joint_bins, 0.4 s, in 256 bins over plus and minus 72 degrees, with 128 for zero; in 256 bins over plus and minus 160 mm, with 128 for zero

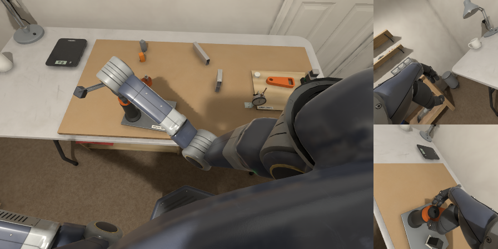R joints -27 33 -3 83 -15 -83 26, 554 4 166, 0 0 -100, 100 2 0, 43, tips 15 18 124, 24 75 125, 6 76 125, -10 41 63, -21 40 56. L joints -2 11 46 111 5 -53 -13, 471 486 231, 42 29 -86, -71 -50 -51, 40, tips 15 -19 125, 24 -74 125, 6 -74 126, -10 -40 66, -21 -39 59. Torso joints 620. Base. Head -27 63. Camera 89 -28 708, 40 -21 -89, -46 -89 0

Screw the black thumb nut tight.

150 135 128 117 190 126 32 114 128 128 128 128 128 128 128 128 129 128 128 129 127 128 129 128 128 128 128 128 128 128 108 128 128 128 128 128 128 128 128 128 128 128 128 128 128 128 128 128 128 128 128 128
